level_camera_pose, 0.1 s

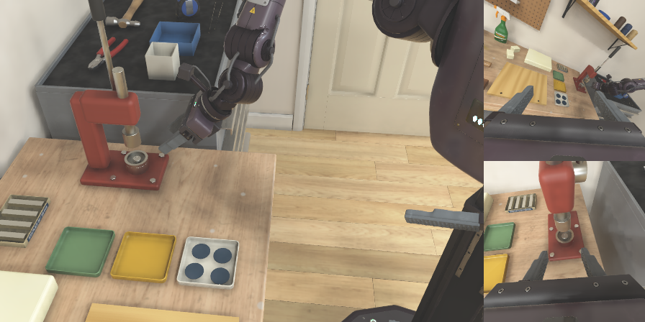R -155 649 781, -72 68 10, 14 1 99, 59. L 178 436 299, -88 27 40, 26 -44 86, 110. Camera 766, 0 68 74, 100 0 0
R461662445428568510514501599059 L544609325412527540526456586110

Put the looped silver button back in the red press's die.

R466659445433574509514500599070
